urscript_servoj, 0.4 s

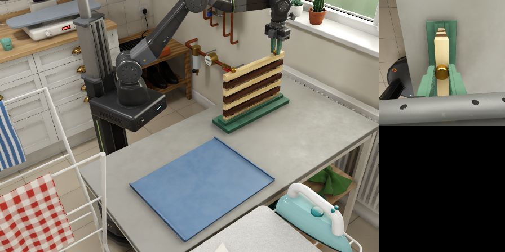R joints -45 55 33 0 92 150, 593 437 295, 0 0 -100, 96 -27 0, 21. Torso joints 509. Base. Camera 1261 -1156 1146, -48 64 -60, 82 57 -4
servoj([-0.7817, 0.9543, 0.5843, -0.0007, 1.6012, 2.6217])
rq_move(206)
set_torso([0.509])
set_base([0.000, 0.000, 0.0000])

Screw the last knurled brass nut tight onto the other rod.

servoj([-0.7811, 0.9567, 0.5803, -0.0003, 1.6043, 2.9094])
rq_move(171)
